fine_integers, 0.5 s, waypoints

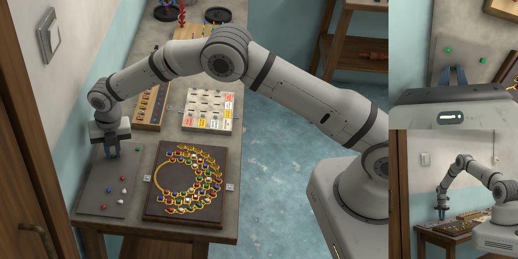R 659 -328 23, 0 0 -100, -100 -6 0, 16. Base. Camera 597 565 995, -14 -70 -70, -99 16 3
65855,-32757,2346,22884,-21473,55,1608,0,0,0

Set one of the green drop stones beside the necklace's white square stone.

64690,-32603,4864,24285,-19881,72,0,12,0,0
